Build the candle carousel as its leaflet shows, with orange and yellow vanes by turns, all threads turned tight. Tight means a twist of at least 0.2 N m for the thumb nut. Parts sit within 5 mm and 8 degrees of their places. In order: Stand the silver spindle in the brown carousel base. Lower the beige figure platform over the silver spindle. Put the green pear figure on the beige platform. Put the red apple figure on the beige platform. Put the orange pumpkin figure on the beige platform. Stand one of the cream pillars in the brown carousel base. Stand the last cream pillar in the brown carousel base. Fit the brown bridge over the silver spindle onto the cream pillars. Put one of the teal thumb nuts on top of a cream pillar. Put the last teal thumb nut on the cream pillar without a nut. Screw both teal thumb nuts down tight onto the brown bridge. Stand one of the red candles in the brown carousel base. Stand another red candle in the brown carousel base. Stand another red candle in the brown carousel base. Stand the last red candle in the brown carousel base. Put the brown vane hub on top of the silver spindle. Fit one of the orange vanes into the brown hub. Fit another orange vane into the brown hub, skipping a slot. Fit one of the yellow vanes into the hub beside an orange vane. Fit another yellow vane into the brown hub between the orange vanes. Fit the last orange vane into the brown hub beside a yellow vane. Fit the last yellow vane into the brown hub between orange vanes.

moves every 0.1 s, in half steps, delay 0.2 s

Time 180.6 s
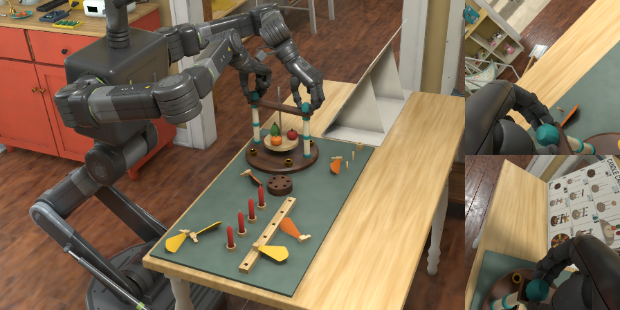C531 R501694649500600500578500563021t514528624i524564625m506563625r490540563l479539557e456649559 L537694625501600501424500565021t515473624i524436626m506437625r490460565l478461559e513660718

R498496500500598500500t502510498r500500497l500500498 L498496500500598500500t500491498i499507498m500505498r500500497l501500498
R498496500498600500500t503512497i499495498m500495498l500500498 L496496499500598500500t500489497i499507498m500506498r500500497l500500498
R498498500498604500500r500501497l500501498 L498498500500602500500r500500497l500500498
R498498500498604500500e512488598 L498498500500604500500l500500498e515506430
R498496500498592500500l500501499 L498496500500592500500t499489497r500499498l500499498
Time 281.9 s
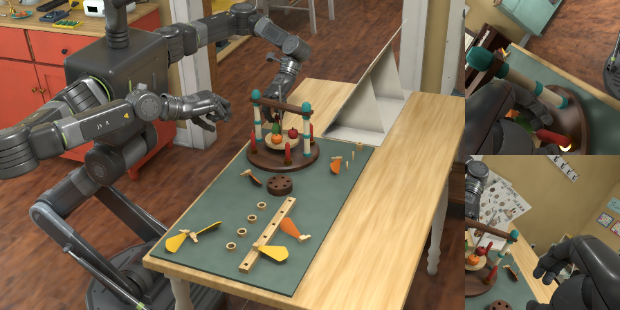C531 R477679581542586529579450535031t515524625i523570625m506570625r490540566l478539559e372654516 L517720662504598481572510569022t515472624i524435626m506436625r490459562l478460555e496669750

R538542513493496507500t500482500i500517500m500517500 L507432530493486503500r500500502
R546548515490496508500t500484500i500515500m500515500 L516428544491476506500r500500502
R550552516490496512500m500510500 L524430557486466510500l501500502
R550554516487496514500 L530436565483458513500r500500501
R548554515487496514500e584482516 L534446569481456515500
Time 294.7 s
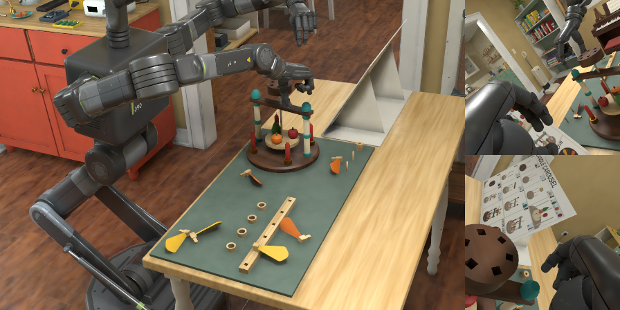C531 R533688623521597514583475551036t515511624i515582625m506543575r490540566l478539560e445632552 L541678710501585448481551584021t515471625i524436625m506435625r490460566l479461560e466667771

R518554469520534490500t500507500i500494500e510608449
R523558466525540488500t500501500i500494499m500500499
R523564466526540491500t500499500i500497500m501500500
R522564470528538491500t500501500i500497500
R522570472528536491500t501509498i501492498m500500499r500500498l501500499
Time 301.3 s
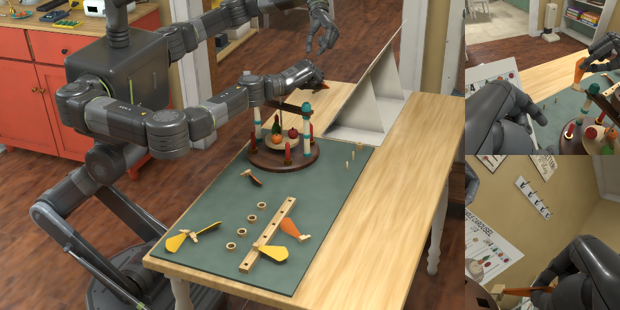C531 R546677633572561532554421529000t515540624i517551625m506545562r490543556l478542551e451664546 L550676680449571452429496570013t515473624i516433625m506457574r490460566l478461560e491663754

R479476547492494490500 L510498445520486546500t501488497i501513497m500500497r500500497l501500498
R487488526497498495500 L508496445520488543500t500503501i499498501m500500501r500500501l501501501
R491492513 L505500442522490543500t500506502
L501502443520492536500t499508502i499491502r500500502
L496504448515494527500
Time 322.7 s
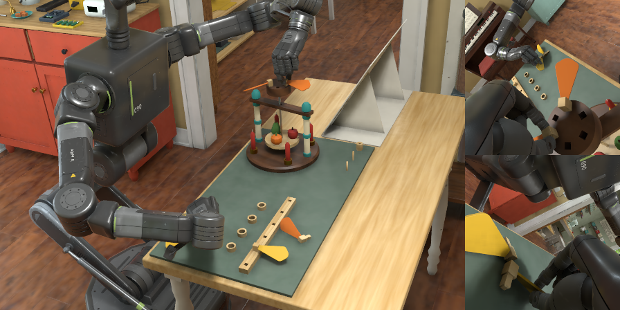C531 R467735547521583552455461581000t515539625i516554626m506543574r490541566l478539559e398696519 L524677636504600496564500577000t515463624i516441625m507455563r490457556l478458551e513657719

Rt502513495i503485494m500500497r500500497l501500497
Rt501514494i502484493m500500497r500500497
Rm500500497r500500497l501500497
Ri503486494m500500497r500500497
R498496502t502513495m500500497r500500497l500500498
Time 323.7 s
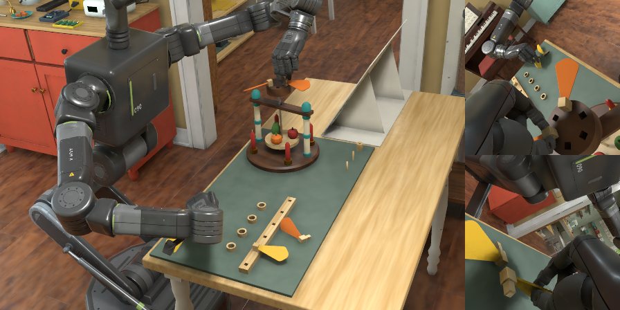C531 R467729547521583551455461581000t515540624i518553626m506543566r490541558l479540553e397694519 L524677635504600496564500577000t515463624i516441625m507455563r490457556l478458551e513657719

R498488502t503512496m500501498r499501499l500501499
hold
hold
Rt503515494i502483493m500501499r500501499 Lt502491497i501510497
Rt504520492i503479490 Lt501497499i501503499
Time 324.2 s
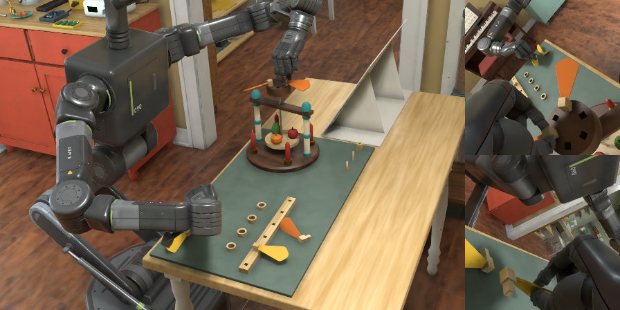C531 R466726547521583551455461581000t515540624i518553626m506544563r490542557l478541551e397693518 L524677636504600496564500577000t515463624i516441625m507455563r490457556l478458551e513657719

Rt504521491i504478489 Lt500501500i500499500
Lt500501500i500499500
Lt500502500i500498500
R500498502i504479490 Lt500502500
hold
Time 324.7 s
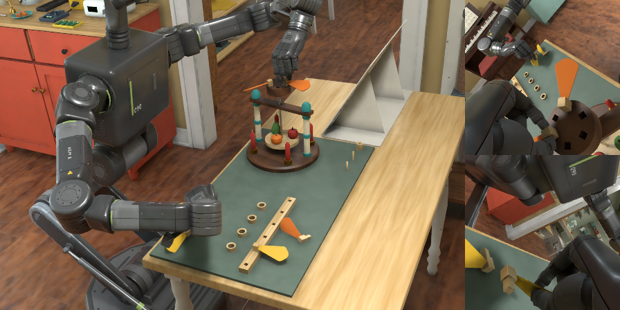C531 R466726547521583551455461581000t515540624i517552625m506545563r490543556l478541551e397693518 L524677636504600496564500577003t515465624i516439625m507455563r490457556l478458551e513657719

R502496502 L498496502t500503500m500500502r500501502l500501501
R510486510502504498500 L497480504m500502506r500500504l500500503
R523472521506508499500 L497462504498500500500t500504500i499498500m500501504r500501504l500501504e499482494
R535458529515514499500 L494454499496498501500t500505500i499496500m499501507r501503504e496476497
R546448537525520497500 L489454492494496501500r500502504l501503504
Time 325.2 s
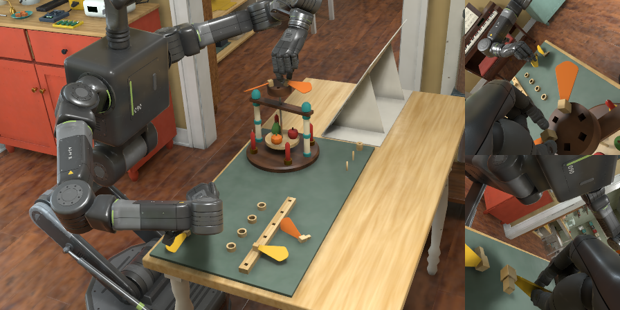C531 R469723549523582553457460581000t515541624i517552625m506545563r490543556l478541551e398692518 L524673636504600496564500577007t515469624i516437625m507456567r490458560l478459554e513655719

R551444540533526498500 L481462474487494502500m500500505r500502503l501502503
R553442543537530499500 L472470454479492504500r500500502l501501503
R549444540541530500500 L465486440468488506500m500500502r500500502
R547446540545528498500 L460498433462484507500
R547448540549526501500 L460504431460482509500e498532520
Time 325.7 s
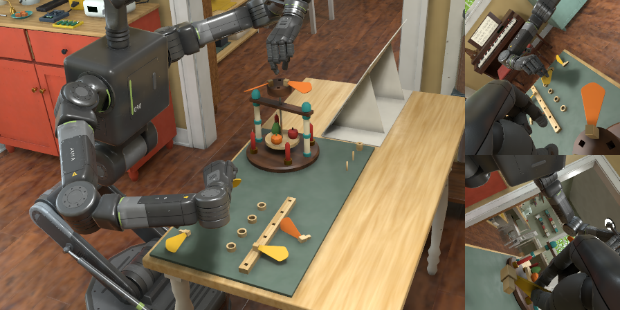C531 R482710559535566566473440575000t515541624i517552625m506545563r490543556l478541551e400695520 L520665628502599484560512579013t515472624i515433625m507457573r490460564l479461558e512653718

R549448540548524503500 L460508431457482510500r500499501
R549448540550522503500 L460514431457482512500
R549450540550520503500 L464518432459484513500
R551448542550516505500t505520492 L468522433465486512500
R553444543548512505500 L473526440471490511500
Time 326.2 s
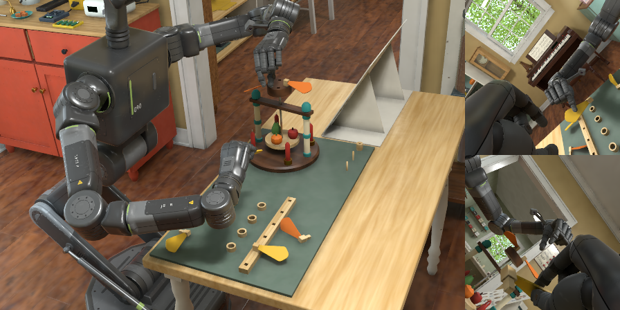C531 R497694571551532580491410542000t515541624i517552625m506545563r490543556l478541551e402706525 L508668606499585447543548576013t515473624i515433625m506457574r490460566l479461559e513665720

R553444543542510504500 L480526454480492508500e505526487
R551448542536508505500 L488522469487496504500e503516486
R540456536526504503500 L495510485494498501500
R526466525514502501500
R512482512506502501500
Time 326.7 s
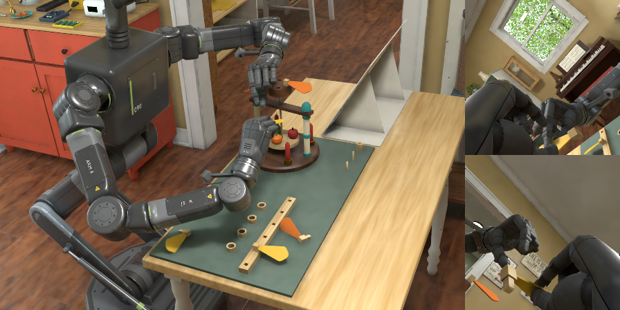C531 R511679581556505582497400508000t515541624i517552625m506545563r490543556l478541551e412714534 L504673594498575434535562570013t515473624i515433625m506457574r490460566l479461559e514671717

R503492505
hold
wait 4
R496498499t506521491
hold
hold
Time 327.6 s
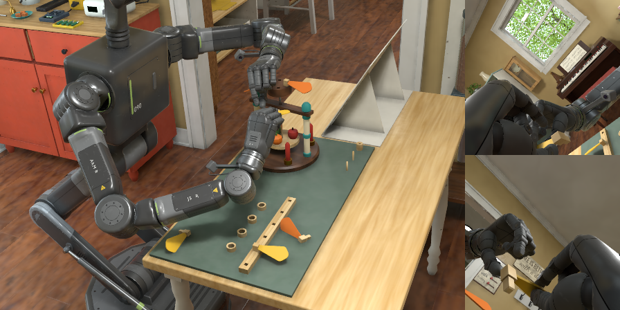C531 R513677583557503582498400505000t515541624i517552625m506545563r490543556l478541551e414714535 L504673594498575434535563570013t515473624i515433625m506457574r490460566l479461559e514671717

hold
L499502496505504507500
L500508490508506514500
L499516482506504511500
L498520479503502507500t500498500i500503500
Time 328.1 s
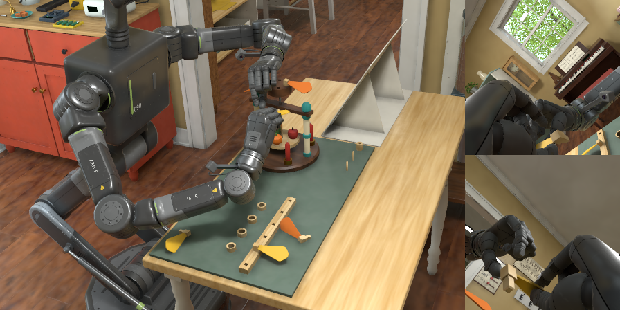C531 R513677583557503582498400506000t516540624i517552625m506545563r490543556l478541551e414714535 L504674593492577436534562571013t515473624i515433625m506457574r490460566l479461559e514672714

R498498502 L496514487t500496500i500505500
hold
Lt500496500i500505500
Lt500497500i501505500
Lt500497500i501505500
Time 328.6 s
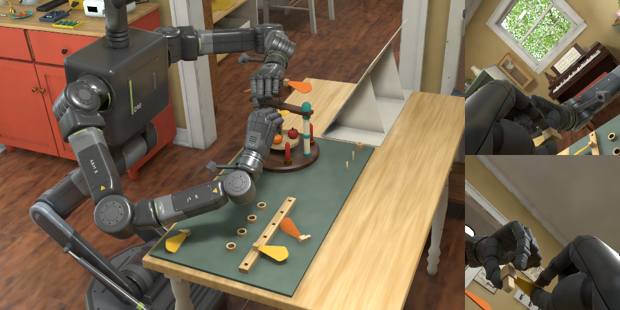C531 R513677583557503582498400506000t516540624i517552625m506545563r490543556l478541551e414714535 L504678590489577437532562571006t515468624i515438626m506457574r490460566l479461559e515674711

Lt500497500i501505500
Lt500499500i500501500
L498498502t500496499i500505498
Lt501490497i501510496m500500497r500500497l500499498
Lt501486495i502514494l501500497
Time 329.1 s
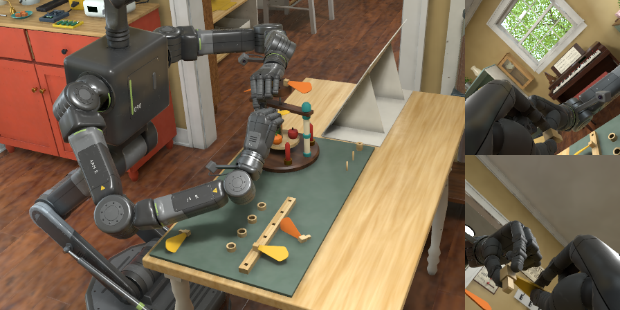C531 R513677583557503582498400505000t516540624i517552625m506545563r490543556l478541551e414714535 L504677590489577437532562571002t515466624i516442626m506457574r490460566l479461559e515674711

Rt504516494i503483493 Li502513495m500500497r500500497l501500497
Rt502505498i501494498 Li502513495m500500497r500500497l501499498
Rt500499500i501500500 Lt502487496m500500497r500500497l501500498
Rt500499500i500501500 Lm500500497r500500497l500500498
Rt500499500i500502500
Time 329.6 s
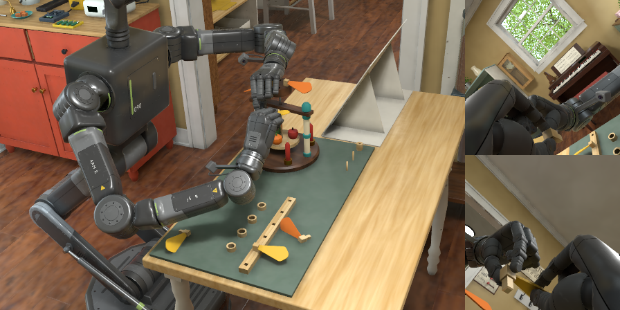C531 R513677583557503582498400505000t515540624i517553626m506545563r490543556l478541551e414714535 L504678590489577437532562571000t515465624i516444625m506456570r490460562l479460555e515674711

Rt500498500i499502500 Lm500500497r500499497l500500498
Rt500494500i499506499m500500502r500499501l500499501
Rt500493500i499507499m500501504r500497503l500499504
R496498499t500495500i499506500m500499504r500498506l500499503 Lm500500497r499499498l500499499
R487496485m500498507l501499506
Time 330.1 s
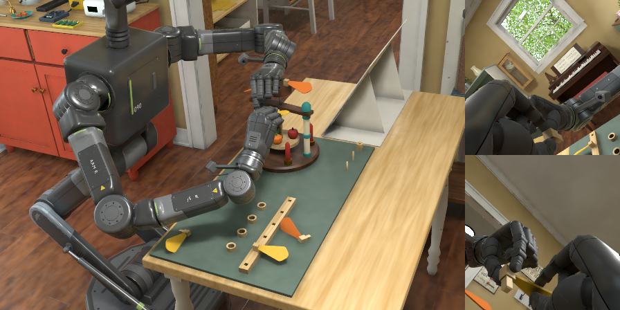C531 R513677583557503582498400505002t515535624i516557625m506545564r490542557l478541552e414714535 L504678590489577437532562571000t515465624i516444625m506456566r490459558l479461553e515674711

R475496471t500497500i499504500m500499504r500500503l501499504
R469498461496500497500t500494500i500506500m500501503r500500502l501499504 Lm500499499r500498499l500499499
R463504458489500496500m500500502r500500502l500500502 L498494502
R451512460477502494500m500500502r500500502 L499480504502498500500
R440522460463502491500m500500502r500500502 L502460509506494501500
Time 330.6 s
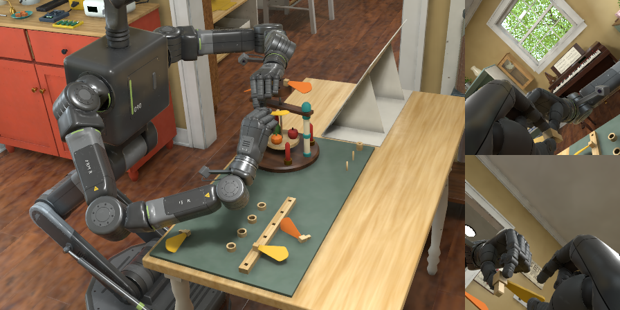C531 R508677576557504582497400508013t515528624i515566625m506545571r490540563l479539559e410713533 L504677590489577437532562571001t515465624i516444625m507456563r490457556l478459551e515674711

R436528463453500489500m500500502r500500502 L508438524511490504500
R435530467445498488500 L514424543519486508500e493424527
R438530474441494487500m500499501 L523426561525480509500
R443528477439492488500 L529434573529474510500
R447530480439490490500 L532446579531472508500
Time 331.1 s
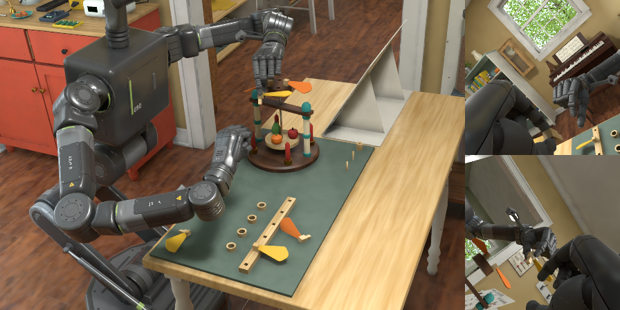C531 R491687565559533573486415550015t515526624i516568625m506544574r490540566l478539560e393701521 L507662599492585447521553582001t515465624i516444625m507455563r490457556l478459551e513658717

R446528482436488492500 L533454582533470508500
R448528482436486492500 L533462582533468506500e473446536
R448528482438482494500 L533468582532468504500e473454534
R450528484438480496500 L533482584532468502500e476466530
R450528486437478498500 L535498584533468500500e478478530
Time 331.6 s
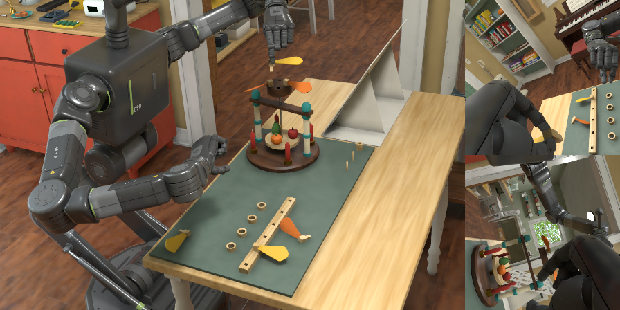C531 R478695559557562554474452584015t515526624i516568625m506543574r490540566l478539560e386691517 L516652618497595469495531595001t515465624i516444625m507455563r490457556l478459551e508646726

R450528486438478503500 L531522575529472499500e480488531
R450532484438476505500 L527544562525474499500
R450532484440474507500 L518564544521478498500
R450534484441472509500 L511574529517482495500
R448536482443472512500 L505566515513486496500
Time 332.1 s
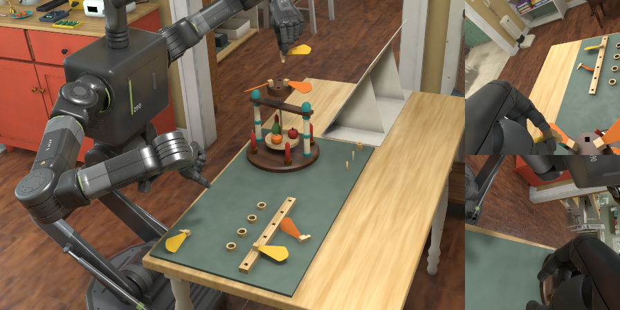C531 R465705553549584522455503589015t515526624i516568625m506543574r490540566l478539560e383682515 L524658638501600494469506595001t515465624i516444625m507455563r490457556l478459551e502642734

R448540482444472514500 L501548506509492498500
R446544482446474516500 L498524502
R447548480452476517500
R449550478458478516500
R457552478464480516500
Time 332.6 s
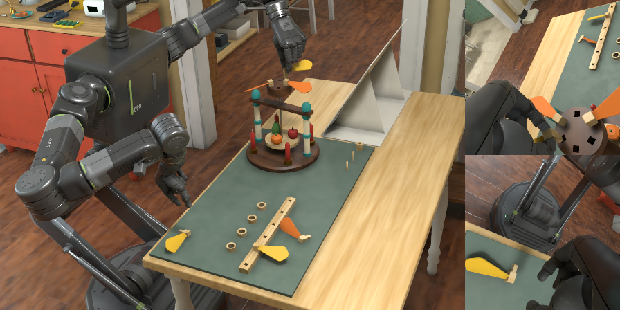C531 R449718546536592484431538561015t515526624i516568625m506543574r490540566l478539560e383680514 L525671641503600502461499592001t515465624i516444625m507455563r490457556l478459551e502645736

R473544483475486512500
R488534488484492507500
R495518493
R498504500498500502500
hold
